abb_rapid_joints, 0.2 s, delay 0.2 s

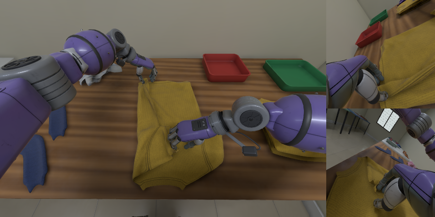R joints 98 62 -91 129 94 -36 -35, 350 -61 23, -1 20 -98, 2 98 20, 24, tips 15 28 125, 21 66 125, 4 66 125, -13 67 122. L joints 110 15 -83 35 112 -61 -61, 685 77 29, 0 0 -100, -35 94 0, 28, tips 15 -25 124, 21 -68 125, 4 -69 125, -13 -69 122. Torso joints 343. Base. Head 0 52. Camera 185 0 436, 62 0 -78, 0 -100 0
T_ROB_R: MoveAbsJ [97.8,62.2,-90.8,128.6,93.6,-36.1,-35.4], vmax, fine, tool0;
T_ROB_R: g_MoveTo 23.6;
T_ROB_R: Set_thumb [14.7,27.6,124.6];
T_ROB_R: Set_index [20.9,66.2,125.5];
T_ROB_R: Set_middle [3.9,66.3,125.3];
T_ROB_R: Set_ring [-12.8,66.9,121.8];
T_ROB_L: MoveAbsJ [110.2,15.2,-82.6,34.6,111.7,-61.0,-60.6], vmax, fine, tool0;
T_ROB_L: g_MoveTo 28.3;
T_ROB_L: Set_thumb [15.1,-25.2,124.3];
T_ROB_L: Set_index [21.2,-68.5,125.3];
T_ROB_L: Set_middle [4.2,-68.6,125.4];
T_ROB_L: Set_ring [-12.9,-69.4,122.0];
Set_torso [342.8];
Set_base [0.0,0.0,0.0];
Set_head [0.0,51.7];

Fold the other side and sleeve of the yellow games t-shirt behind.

T_ROB_R: MoveAbsJ [100.9,63.4,-92.7,128.5,94.7,-39.1,-37.0], vmax, fine, tool0;
T_ROB_R: g_MoveTo 29.6;
T_ROB_R: Set_thumb [14.7,24.8,124.5];
T_ROB_R: Set_index [20.9,69.2,125.5];
T_ROB_R: Set_middle [3.9,68.9,125.3];
T_ROB_R: Set_ring [-12.8,69.9,121.8];
T_ROB_L: MoveAbsJ [109.6,13.2,-82.5,36.0,110.3,-57.0,-55.4], vmax, fine, tool0;
T_ROB_L: g_MoveTo 35.1;
T_ROB_L: Set_thumb [15.0,-21.6,124.3];
T_ROB_L: Set_index [21.2,-71.5,125.3];
T_ROB_L: Set_middle [4.2,-71.6,125.4];
T_ROB_L: Set_ring [-13.0,-72.4,122.0];
Set_base [0.2,0.1,0.0];
Set_head [-0.1,51.7];
